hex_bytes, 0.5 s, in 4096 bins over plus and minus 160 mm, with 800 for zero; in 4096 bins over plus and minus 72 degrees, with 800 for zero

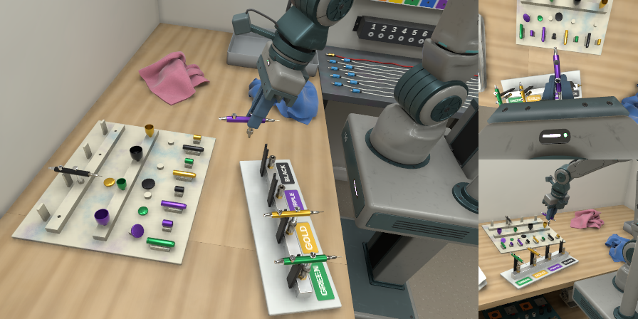R 58 331 448, -30 95 -3, -9 0 100, 11. Base. Camera 1341, 7 70 71, 100 -9 0

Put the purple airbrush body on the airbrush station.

46263C9BC80F8047C5FFF800800800
